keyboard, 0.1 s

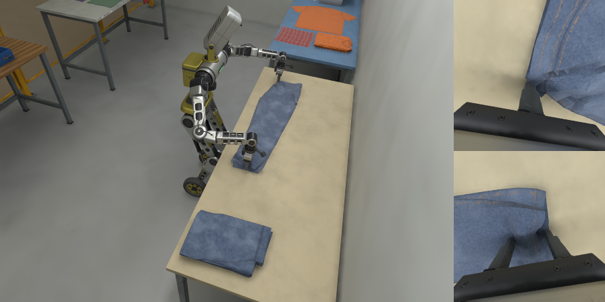R 190 1388 1253, 0 100 1, -32 1 -95, 62. L 482 1390 2181, 1 100 0, -32 0 -95, 0. Base. Camera 2205, 3 72 70, 100 -4 0

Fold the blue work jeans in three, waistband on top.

R> s2 i1 x1
